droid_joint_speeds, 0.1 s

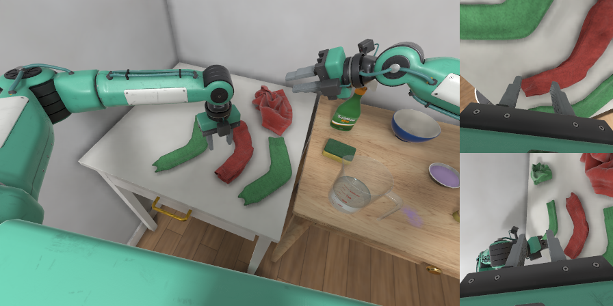R joints 88 46 -86 107 -76 34 -127, 628 -45 1050, 30 81 -50, 16 -56 -81, 34. L joints 81 37 -90 106 81 -87 104, 548 137 862, 0 1 -100, 57 -82 -1, 50. Torso joints 590. Base. Head 12 52. Camera 129 15 1374, 60 13 -79, 21 -98 0

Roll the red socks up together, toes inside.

[0.00, 0.00, 0.00, 0.00, 0.00, 0.00, 0.00, 0.69, -0.05, -0.10, -0.12, 0.08, -0.08, 0.09, 0.87, 0.55, 0.002, 0.000, 0.000, 0.00, 0.00, 0.00]
